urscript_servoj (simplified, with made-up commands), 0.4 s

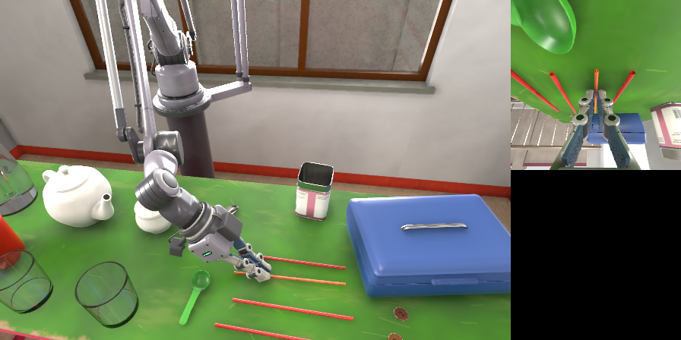R joints 21 50 146 37 80 -76, 556 -61 21, 38 49 -79, -79 61 0, 4. Camera 829 -202 519, -68 35 -65, 49 87 -4
servoj([0.3641, 0.8747, 2.5538, 0.6469, 1.3930, -1.3349])
rq_move(247)

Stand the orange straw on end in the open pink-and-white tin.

servoj([0.3642, 0.7352, 2.4214, 0.6467, 1.3932, -1.3345])
rq_move(244)
